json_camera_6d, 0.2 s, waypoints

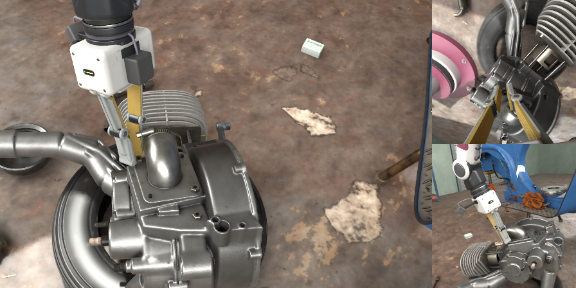R -127 9 672, 5 82 56, 51 -51 70, 13. Camera 871, 10 -60 -79
{"arm": {"position": [-0.127, 0.009, 0.672], "rotation": [-0.858, -0.256, 0.445, 0.511, -0.505, 0.695], "gripper": 0.013}}

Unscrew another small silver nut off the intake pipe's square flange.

{"arm": {"position": [-0.128, 0.009, 0.672], "rotation": [-0.918, -0.183, 0.353, 0.393, -0.553, 0.735], "gripper": 0.007}}
